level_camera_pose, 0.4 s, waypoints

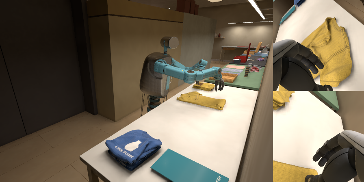R 766 503 1400, -1 100 -1, 87 1 49, 31, tips 15 24 124, 21 70 125, 4 69 125. L 654 498 1617, 1 100 1, 48 -1 88, 37, tips 15 -21 124, 22 -73 125, 4 -73 125. Base. Camera 1413, 0 34 94, 100 1 0
R691626600499600499587501549031t500500500i500500500m500500500 L663624654501600501548499588037t500500500i500500500m500500500 B500500500

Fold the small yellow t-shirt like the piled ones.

R695628596500600500590500545031 L660627652501600500556500583037
